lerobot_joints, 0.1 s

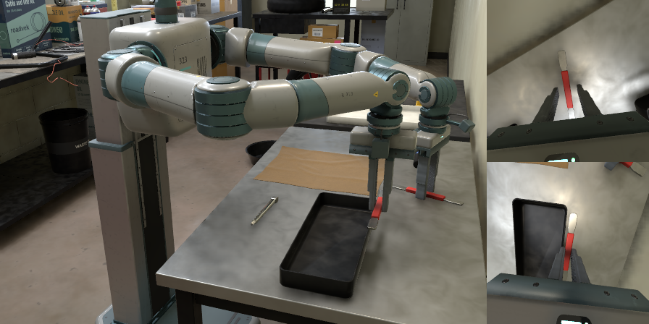R joints 92 33 -91 84 90 -90 -42, 695 -212 83, 1 -1 -100, 100 4 1, 15. L joints 86 7 -90 50 -94 87 -152, 770 48 15, 0 0 -100, -26 -96 0, 46. Torso joints 665. Base. Camera 848 -1226 584, -39 84 -37, 91 41 -2
{"right_j1.pos": 91.9, "right_j2.pos": 33.3, "right_j3.pos": -90.7, "right_j4.pos": 83.8, "right_j5.pos": 90.4, "right_j6.pos": -90.1, "right_j7.pos": -41.8, "right_grip.pos": 12, "left_j1.pos": 85.5, "left_j2.pos": 6.6, "left_j3.pos": -89.6, "left_j4.pos": 50.0, "left_j5.pos": -93.6, "left_j6.pos": 87.0, "left_j7.pos": -151.8, "left_grip.pos": 36, "t1.pos": 664.8, "forward.pos": 0.0, "left.pos": 0.0, "turn_left.pos": 0.0}

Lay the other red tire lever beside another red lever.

{"right_j1.pos": 91.7, "right_j2.pos": 33.8, "right_j3.pos": -90.1, "right_j4.pos": 96.1, "right_j5.pos": 91.2, "right_j6.pos": -90.7, "right_j7.pos": -29.9, "right_grip.pos": 0, "left_j1.pos": 85.5, "left_j2.pos": 6.6, "left_j3.pos": -89.5, "left_j4.pos": 50.0, "left_j5.pos": -93.6, "left_j6.pos": 87.0, "left_j7.pos": -151.8, "left_grip.pos": 36, "t1.pos": 664.6, "forward.pos": -0.1, "left.pos": 0.1, "turn_left.pos": 0.0}
